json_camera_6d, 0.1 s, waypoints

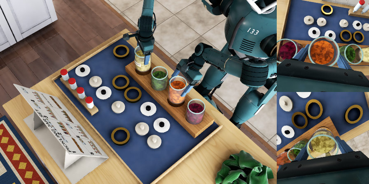R 21 -175 1715, -6 57 82, -35 -78 52, 81. L 175 -23 1611, -47 71 53, -52 -70 48, 81. Base. Camera 1497, -2 -55 -84
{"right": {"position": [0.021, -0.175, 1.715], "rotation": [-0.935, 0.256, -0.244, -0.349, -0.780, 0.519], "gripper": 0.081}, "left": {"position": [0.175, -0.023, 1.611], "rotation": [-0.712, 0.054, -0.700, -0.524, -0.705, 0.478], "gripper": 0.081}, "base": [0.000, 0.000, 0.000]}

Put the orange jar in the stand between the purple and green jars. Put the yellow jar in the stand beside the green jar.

{"right": {"position": [0.022, -0.171, 1.721], "rotation": [-0.935, 0.255, -0.246, -0.349, -0.780, 0.519], "gripper": 0.069}, "left": {"position": [0.175, -0.019, 1.617], "rotation": [-0.713, 0.055, -0.699, -0.524, -0.704, 0.480], "gripper": 0.069}, "base": [0.000, 0.000, 0.000]}
